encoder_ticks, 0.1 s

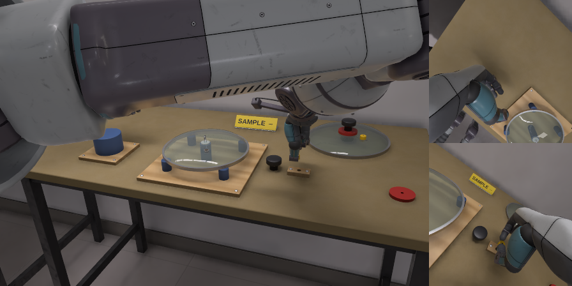R joints -45 111 48 103 56 -37 57, 741 -450 54, 0 0 -100, 100 -3 0, 2, tips 24 41 133, 27 73 136, 8 54 84. L joints 116 36 -95 80 106 -76 116, 811 69 153, -22 -79 -57, -15 -55 82, 43, tips 21 -27 153, 30 -89 155, 6 -90 154. Torso joints 433. Camera -171 -568 525, 85 33 -42, 34 -94 -5
1538,3316,2595,3223,2689,1625,2696,2,24,41,133,27,73,136,8,54,84,3371,2460,967,2960,3260,1188,3364,43,21,-27,153,30,-89,155,6,-90,154,433

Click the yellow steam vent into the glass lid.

1564,3324,2612,3281,2670,1551,2764,1,25,45,132,28,68,134,8,54,81,3371,2460,966,2959,3259,1188,3363,42,22,-27,153,30,-89,155,6,-91,154,433
